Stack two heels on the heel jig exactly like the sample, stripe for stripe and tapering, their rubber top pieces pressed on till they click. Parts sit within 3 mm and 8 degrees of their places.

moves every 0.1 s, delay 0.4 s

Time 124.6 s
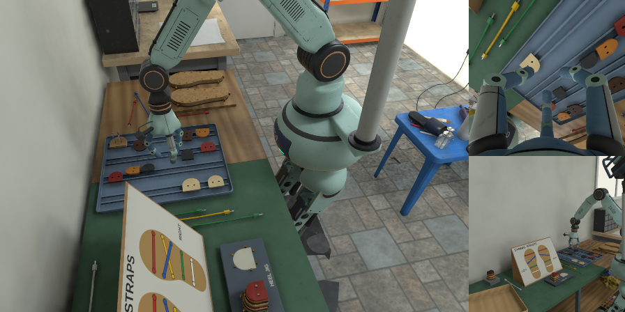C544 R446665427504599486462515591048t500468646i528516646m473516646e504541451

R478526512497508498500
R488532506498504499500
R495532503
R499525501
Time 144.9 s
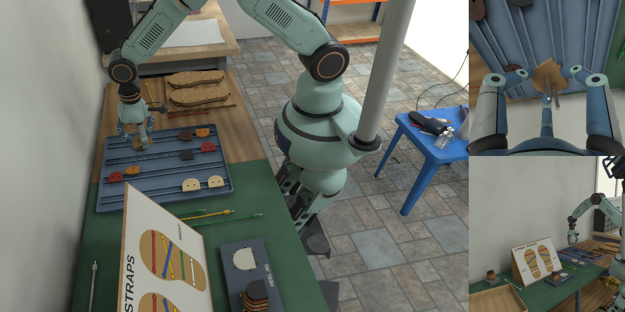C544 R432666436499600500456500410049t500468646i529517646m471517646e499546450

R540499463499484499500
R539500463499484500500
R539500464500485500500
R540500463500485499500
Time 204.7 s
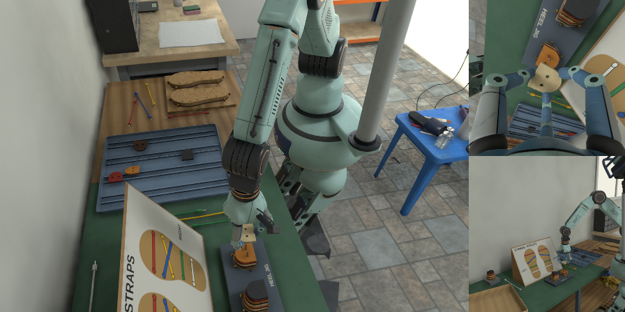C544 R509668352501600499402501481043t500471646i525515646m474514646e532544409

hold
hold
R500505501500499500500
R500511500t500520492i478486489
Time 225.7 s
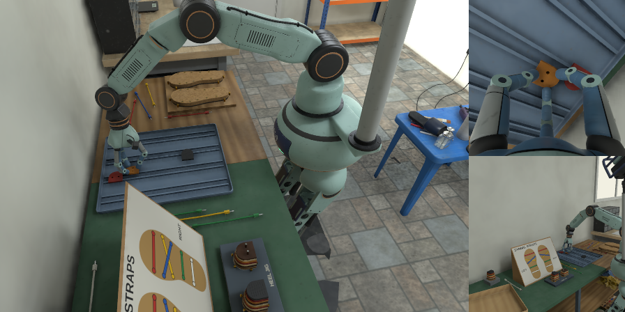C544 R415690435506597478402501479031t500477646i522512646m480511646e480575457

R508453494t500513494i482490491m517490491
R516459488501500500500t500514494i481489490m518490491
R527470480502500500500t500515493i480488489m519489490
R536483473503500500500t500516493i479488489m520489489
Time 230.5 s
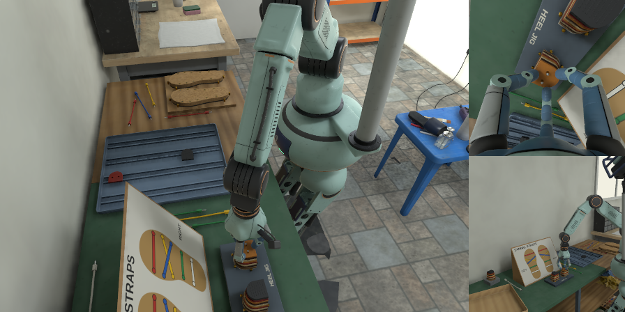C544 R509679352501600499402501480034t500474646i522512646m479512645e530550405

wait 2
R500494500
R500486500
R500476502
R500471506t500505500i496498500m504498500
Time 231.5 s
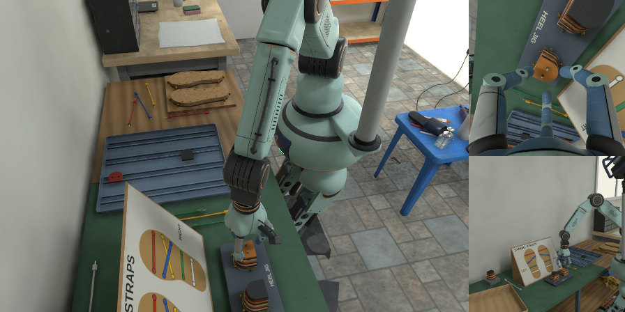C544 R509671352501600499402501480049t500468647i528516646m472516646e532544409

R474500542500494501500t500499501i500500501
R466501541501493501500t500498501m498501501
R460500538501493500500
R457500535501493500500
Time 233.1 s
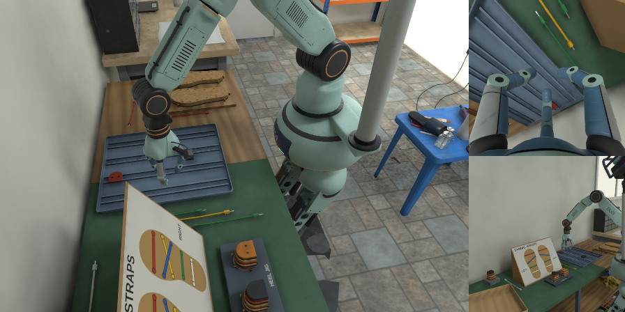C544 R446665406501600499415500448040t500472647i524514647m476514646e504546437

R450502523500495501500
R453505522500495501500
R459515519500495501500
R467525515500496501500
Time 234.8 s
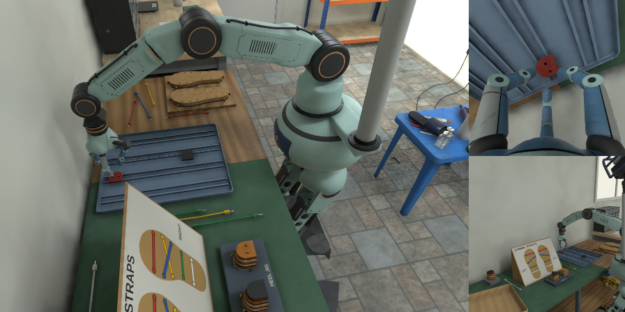C544 R403683426500600500425500434040t500472647i524514647m476514646e479583446

R500515500
R500511500
hold
R500502500
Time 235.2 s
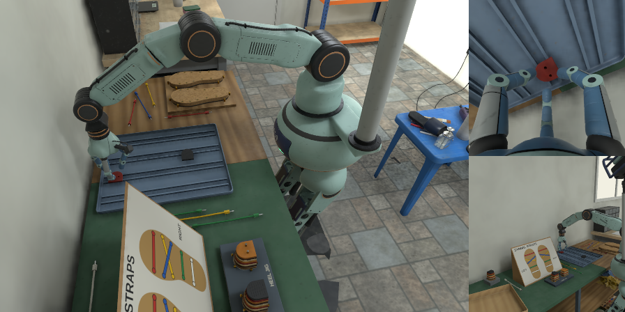C544 R404689426500600500425500434040t500472647i524514647m476514646e479586445

Rm504497500
hold
Rm504497500
Rt500503499i495497498m504498498
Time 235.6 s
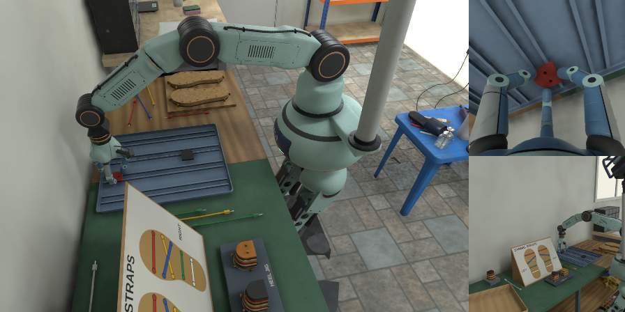C544 R404692426500600500425500434040t500472647i524514647m476514646e478588445

Rt500506498i492496497m506496497
Rt500506498i492496497m506497497
Rt500505499m506497498
Ri493496498m507497498
Rt500504499i492496497m508496497
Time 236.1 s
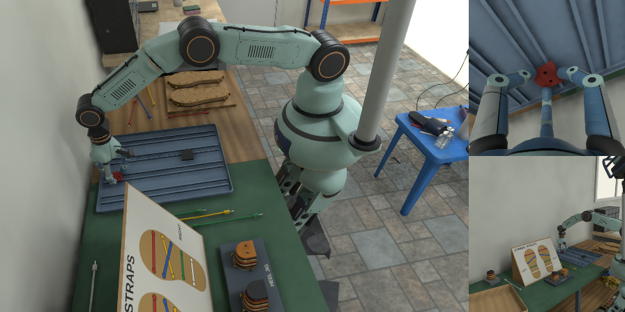C544 R404692426500600500425500434036t500473646i523513646m480512646e478588445

R500500500t500505498i491495496m509496496
R500496500t500506498i490494496m510495496
R500490500t500507497i489494495m511494495
R500481500t500508497i487493494m512494494
R500473500i486493494m513493494
R500462500t500510496i485492493m514493493
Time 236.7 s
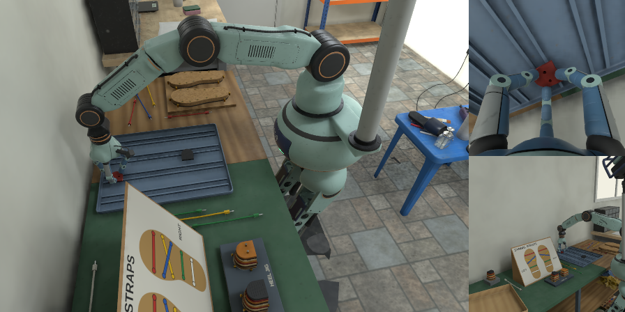C544 R404691426500600500425500434030t500477645i521512646m481510646e478587445

R502455500m515492492
R506451497500498500500t500511495i483491492m516492491
R513455493500495499500t500512495i482490491m517491491
R523466486500491499500t500513494m519491490
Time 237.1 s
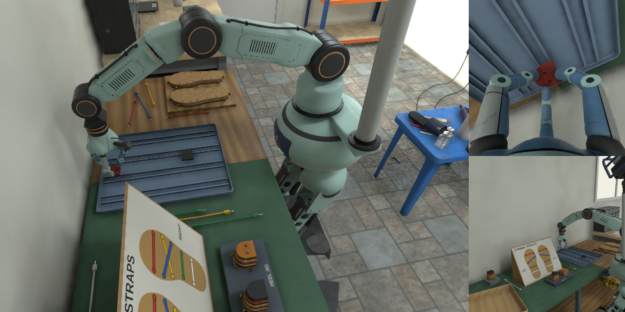C544 R404677426500600500425500434030t500476646i521512646m481510646e480580446

R533478480501487500500t500514494i480489490
R541488476501484500500t500515494i479489489m520490489
R544496474500482499500t500516493i478488488m521489488
R546500473500481499500i478488487m522489487
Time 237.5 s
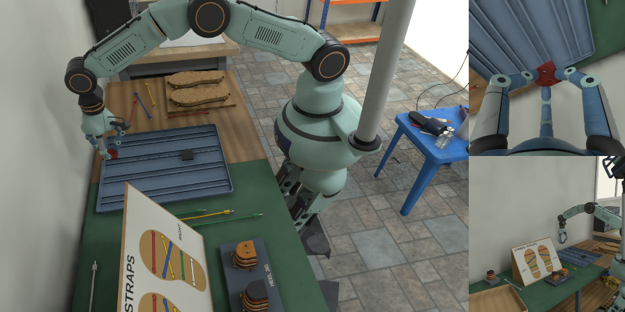C544 R409661423500600499430499429030t500476646i521511646m481510646e487565445

R547500473500481499500
R546500473500482499500
R546500473500482499500
R547500473500482499500
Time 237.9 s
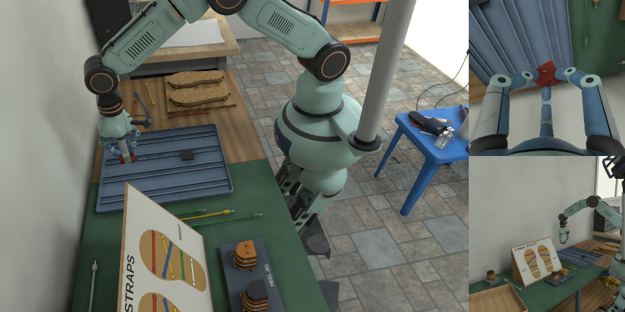C544 R430658410500600500454500411030t500477646i521511646m481510646e498551441

R546500473500482500500
R545500473500482500500
R546499472500481499500
R545499472500482499500
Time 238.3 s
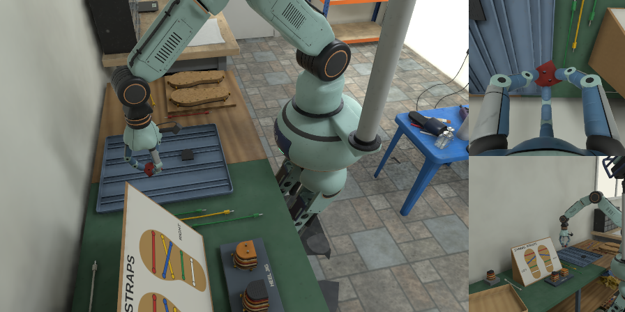C544 R451658399500600500480500402030t500477646i521511646m481510646e508543436

R546500471500481499500
R544500470499481499500
R544500469499481499500
R543500469500482499500
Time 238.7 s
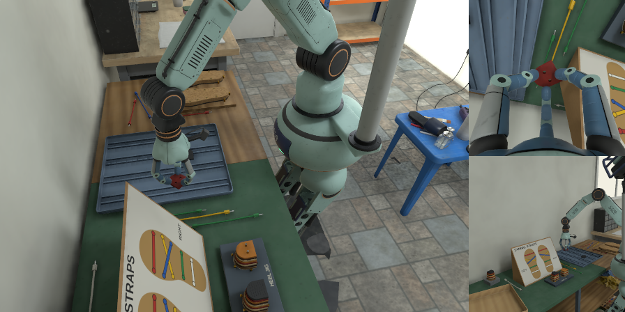C544 R468658388499600501504501400030t500477646i521511646m481510646e518538431

R543500468500481499500
R541500467500481499500
R539500465500482499500
R533500465500483499500
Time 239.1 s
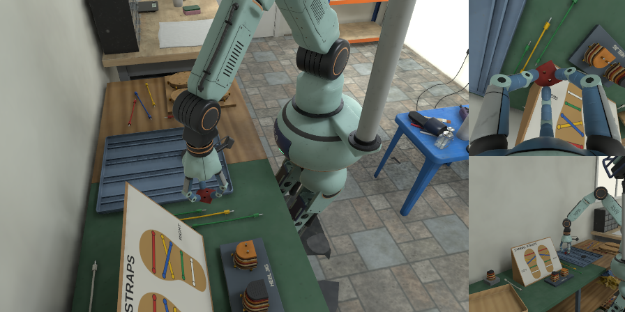C544 R487658375500600500532500405030t500477646i521511646m481510646e526535425

R526501467499485499500
R517505473499488499500
R509510481500492499500
R503512490
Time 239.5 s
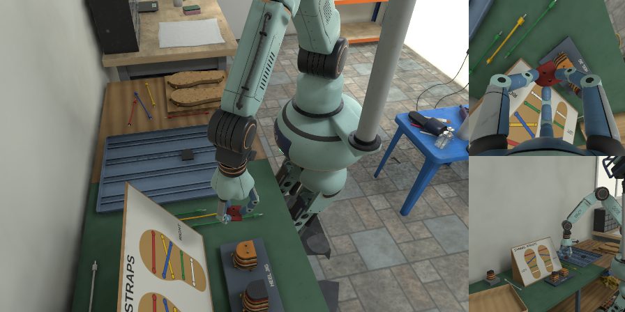C544 R504658360500600501557501418030t500477646i521511646m481510646e533537418

R501512497499499500500
R500508500
hold
R500500500
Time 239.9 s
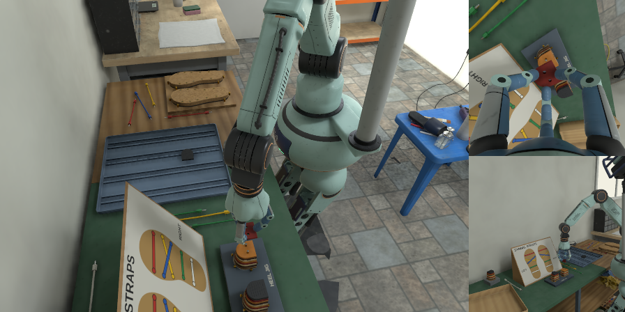C544 R509662351501600501567500426030t500477646i521511646m481510646e534541411

hold
hold
R500508499
R500518499
R500524499
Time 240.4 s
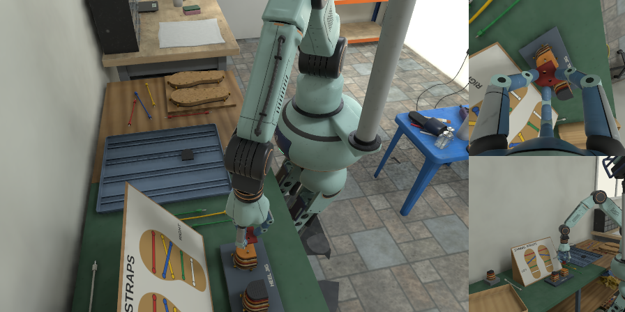C544 R509664351501600500567500426030t500477646i521511646m481510646e533542411

R500525500
R500519500
R500512500
R500507500
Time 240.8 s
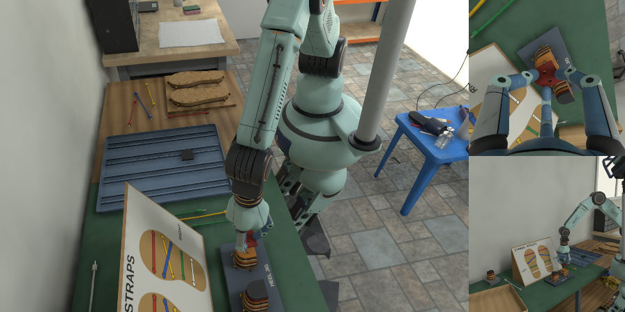C544 R509670351501600500567500426030t500477646i521511646m481510646e532545408

R500507500i478488488
R500504500501500500500t500510495i484492492m515492492
R500501500t500500499i496499498m502500498
Rt500493501i505504501m493505501
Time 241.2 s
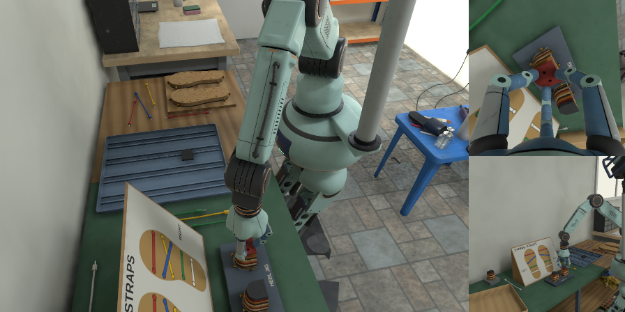C544 R509676351501600500567500426030t500477646i521511646m481510646e531549405

Rt500491501i507505501m491506501
Ri508505501m491506501
Rt500497501i504502501m496503501
Ri501500500
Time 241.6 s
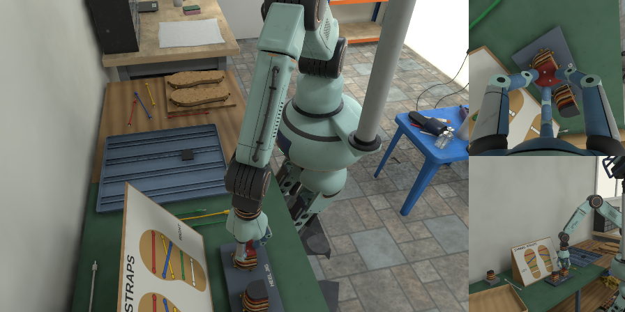C544 R509677351501600501567500426032t500475645i521512646m480511645e531550404

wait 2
R500494500
R499488501500501500500
R498486505500505500500
R495488510501510500500
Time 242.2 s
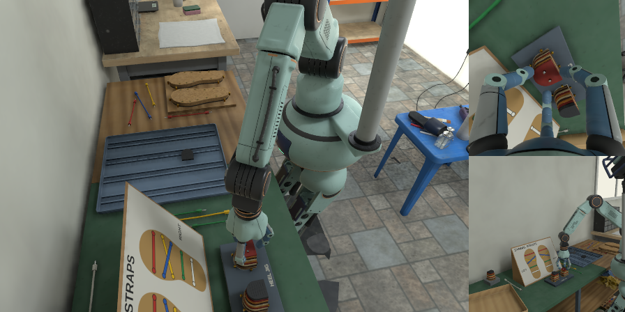C544 R509677351501600501567500426048t500468647i528516647m472516647e531550404

R492492517501518500500
R489496522501524501500
R487499527502528501500
R486500530503530501500
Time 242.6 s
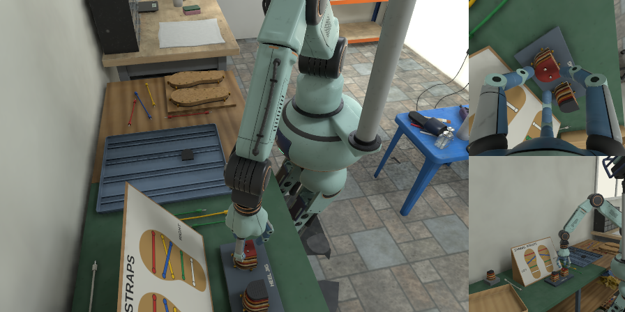C544 R509673352501600501563500423048t500468647i528516647m472516647e531546407

R485500530503532502500
R485500530502532502500
R486501531502532502500
R486501531502532502500
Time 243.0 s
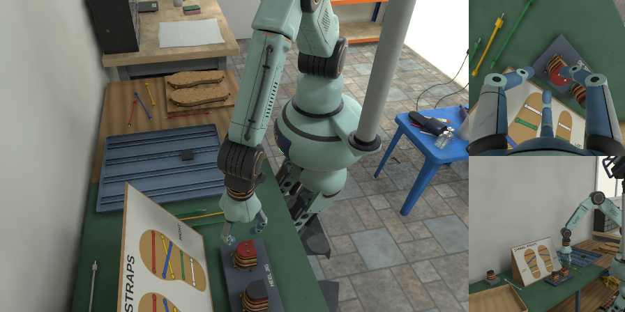C544 R504671362501600503531503405048t500468647i528516647m472516647e529543413

R485501530502532503500
R485501530503531503500
R486500530503531503500
R486500530502531503500
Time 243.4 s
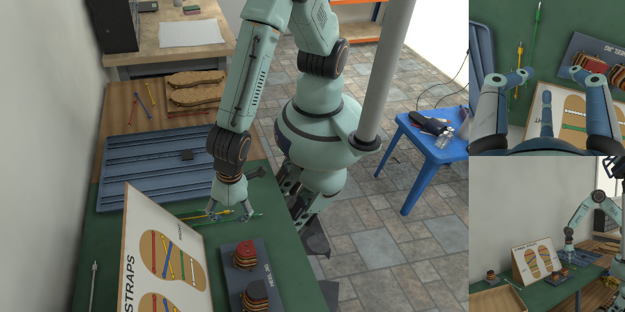C544 R497671376500600506483506402048t500468647i528516647m472516647e525540419

R486501530502531504500
R485501530502532504500
R485501530502532504500
R485500530502532504500
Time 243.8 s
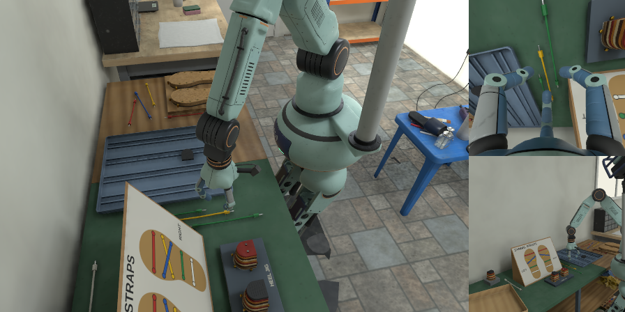C544 R491672389499600509440507420048t500468647i528516647m472516647e522538425

R486500530501531505500
R486501530501531505500
R486501530502531505500
R485501529502531505500
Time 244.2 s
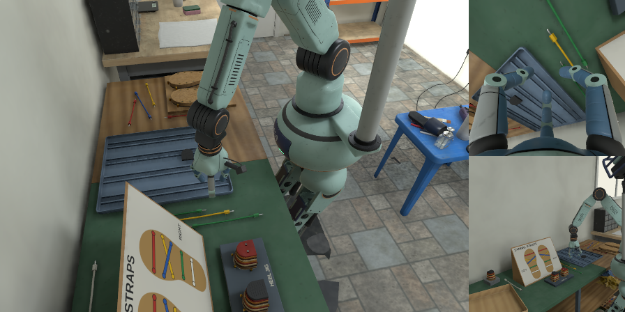C544 R484672402499599512410504457048t500468647i528516647m472516647e519537430

R485501529502531505500
R486501530501531506500
R486500530501531506500
R486500531502531506500
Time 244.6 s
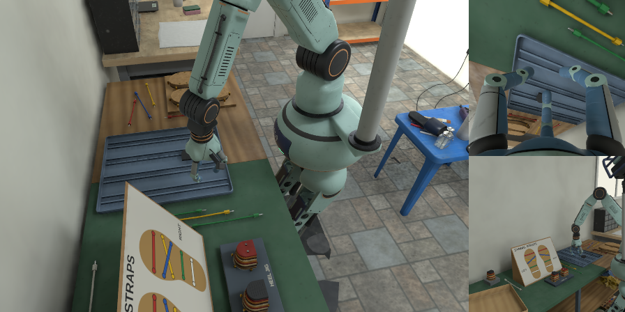C544 R478672415498599515400497503048t500468647i528516647m472516647e516536436

R485500531502531507500
R485501530501531507500
R486501529501531507500
R486501530501531507500
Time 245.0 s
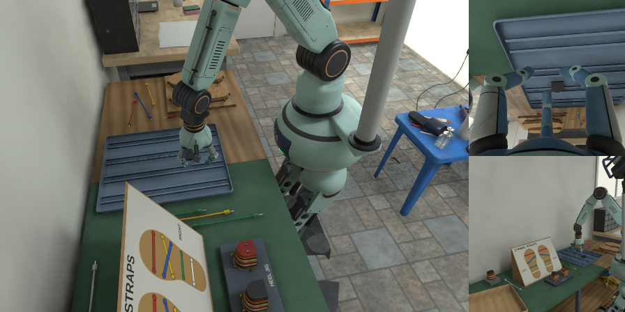C544 R472672428497599517413489548048t500468647i528516647m472516647e513536442

R487504527501528507500
R488508525501525506500
R490515519501519505500
R493521513501514504500
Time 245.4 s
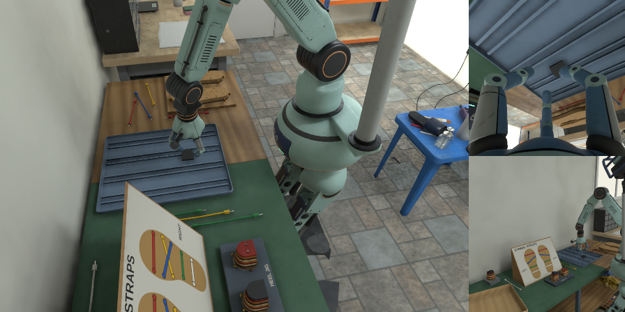C544 R465673441496598520446481582048t500468647i528516647m472516647e510537447

R497520506
R499515502500502501500
R500508500
hold
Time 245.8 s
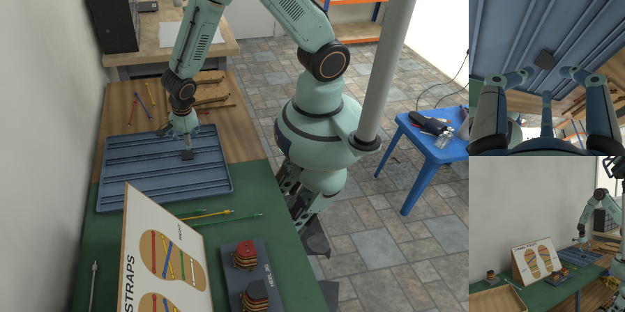C544 R461678451496597522478477595048t500468647i528516647m472516647e504542450

hold
hold
hold
R501505500
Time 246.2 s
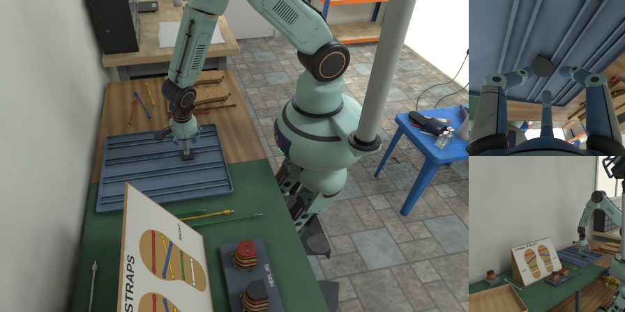C544 R460683452495597523482477596048t500468647i528516647m472516647e501544449

R501510500500501500500
R501515500
R501517500500502500500
R501515500
R501511500
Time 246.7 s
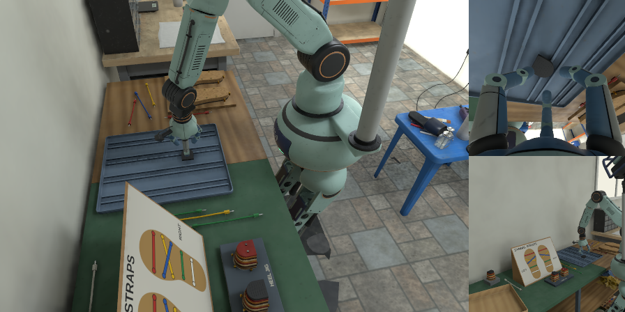C544 R460685452495597523482477596048t500468647i528516647m472516647e500546449

R500505500
hold
hold
Rt500506500i495498500m505497500
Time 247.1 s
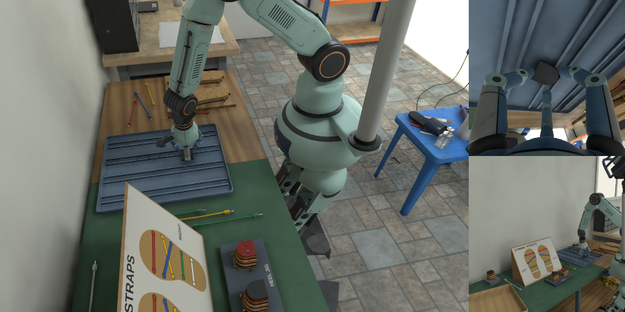C544 R461691452496597523484477596048t500468647i528516647m472516647e496550448

hold
Rt500506500i495497500m505497500
Rt500501500i500499500m505497500
Rt500502499i498499499m502499499
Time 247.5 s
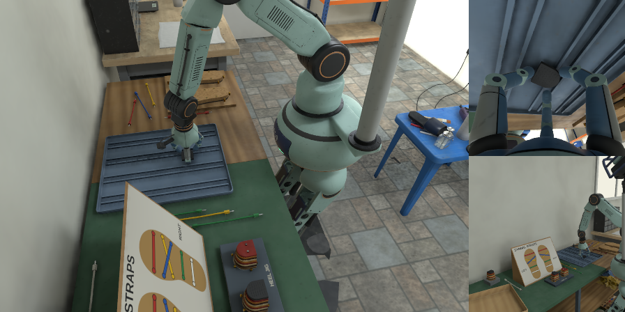C544 R461692452496597523484477596046t500469647i527515647m473516647e496550448

Rt500508497i491495496m508495496
Rm507496497
hold
Rm506497498
Rt500503499i494496498m506497498
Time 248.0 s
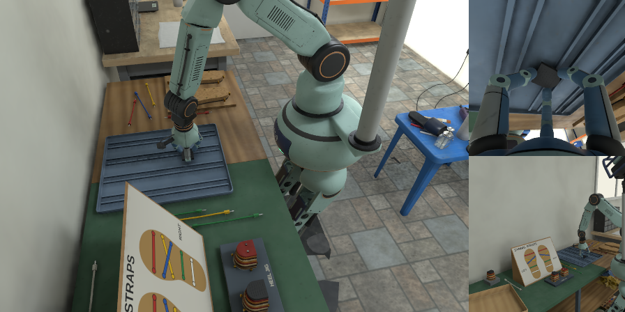C544 R461692452496597523484477596037t500474647i524514646m478513646e496550448

Rt500504499i493496498m507496498
R500501500t500505498i492495497m508496497
R500497500t500506498i490495496m509495496
R500491500t500507497i489494495m510494495
R500481500t500508497i489493495m512494495
R500471500i488493494m513494494
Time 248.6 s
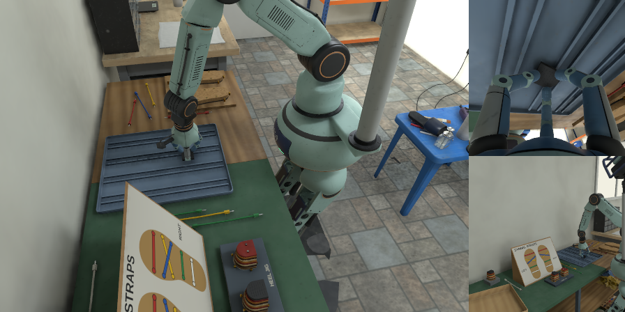C544 R461691452496597523484477596029t500479645i521512645m480511646e496550448

R500461500t500509496i487492494m514493494
R501454500500499499500t500510495i485492493m515493492
R503452496500498499500t500511495m516492492
R506453489499495498500t500512495i483491492
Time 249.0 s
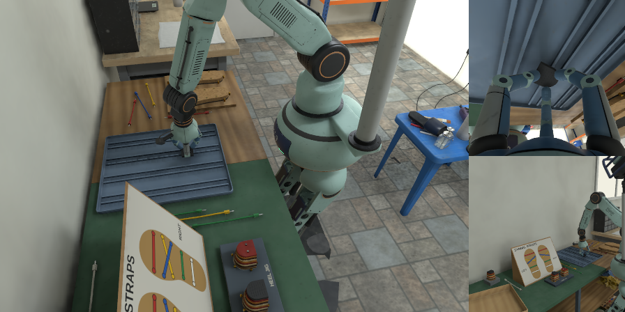C544 R461681452495597523484477596029t500479646i520511645m480510646e501544449

R510464478499490497500t500513494i482490491m518491490
R515474467499485496500i481490490m519490490
R520487459498482495500t500514493i481489489m520490489
R522496454498480495500t500515493i480488489m521489489
